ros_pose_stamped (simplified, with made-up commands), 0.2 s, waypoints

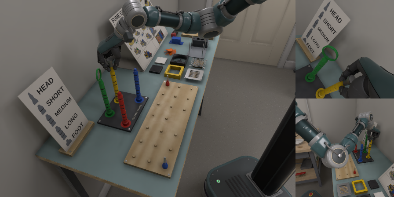R 554 -401 1009, 3 -1 -100, 94 -33 3, 7, tips 13 34 123, 22 56 125, 6 58 125, -10 43 56, -22 42 51. Base. Camera 639 293 1487, -22 -69 -69, -93 36 -7
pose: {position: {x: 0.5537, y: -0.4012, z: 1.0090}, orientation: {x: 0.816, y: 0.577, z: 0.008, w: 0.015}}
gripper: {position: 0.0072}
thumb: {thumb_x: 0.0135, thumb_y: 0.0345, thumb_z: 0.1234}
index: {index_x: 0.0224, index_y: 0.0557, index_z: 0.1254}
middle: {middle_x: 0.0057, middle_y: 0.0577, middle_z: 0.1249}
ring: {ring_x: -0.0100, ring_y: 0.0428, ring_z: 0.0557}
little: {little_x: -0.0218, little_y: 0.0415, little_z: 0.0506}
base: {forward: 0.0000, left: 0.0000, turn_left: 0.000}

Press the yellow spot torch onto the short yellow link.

pose: {position: {x: 0.5533, y: -0.4017, z: 1.0127}, orientation: {x: 0.817, y: 0.577, z: -0.003, w: 0.004}}
gripper: {position: 0.0000}
thumb: {thumb_x: 0.0182, thumb_y: 0.0643, thumb_z: 0.1106}
index: {index_x: 0.0197, index_y: 0.0393, index_z: 0.1186}
middle: {middle_x: 0.0053, middle_y: 0.0421, middle_z: 0.1177}
ring: {ring_x: -0.0101, ring_y: 0.0430, ring_z: 0.0557}
little: {little_x: -0.0211, little_y: 0.0407, little_z: 0.0510}
base: {forward: 0.0002, left: 0.0000, turn_left: 0.001}
